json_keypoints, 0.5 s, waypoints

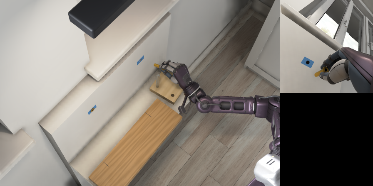R 595 -252 226, 95 4 -31, 31 -18 93, 4, tips 12 30 104, 19 47 105, 5 46 105, -8 35 48, -18 35 44. Base. Camera 189 351 1569, 27 -32 -91, -76 -65 0
{"arm": {"points": [480.6, -256.7, 262.4, 591.1, -249.4, 214.6, 598.5, -253.6, 236.9], "thumb": [12.5, 30.4, 104.0], "index": [19.5, 47.4, 105.1], "middle": [4.8, 46.3, 104.7], "ring": [-8.2, 35.5, 47.9], "little": [-18.5, 34.9, 43.8]}, "base": [0.0, 0.0, 0.000]}

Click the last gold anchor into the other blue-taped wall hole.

{"arm": {"points": [502.1, -215.7, 235.5, 622.3, -218.2, 228.3, 621.7, -223.2, 247.7], "thumb": [13.5, 40.4, 101.0], "index": [18.5, 41.5, 103.0], "middle": [4.8, 41.3, 102.7], "ring": [-8.2, 36.5, 47.2], "little": [-18.3, 34.9, 43.4]}, "base": [0.2, 0.0, 0.000]}
